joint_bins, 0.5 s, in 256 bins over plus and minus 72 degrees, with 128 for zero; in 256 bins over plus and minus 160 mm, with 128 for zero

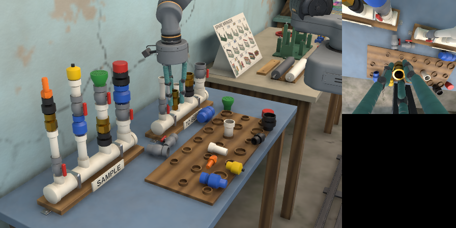R joints 18 -54 55 81 -15 54 148, 554 198 982, -4 -4 -100, 81 -59 -1, 31. Torso joints 911. Base. Camera -55 1245 1504, 46 -78 -43, -86 -51 0

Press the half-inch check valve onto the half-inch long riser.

128 151 123 111 123 149 124 1 128 128 128 128
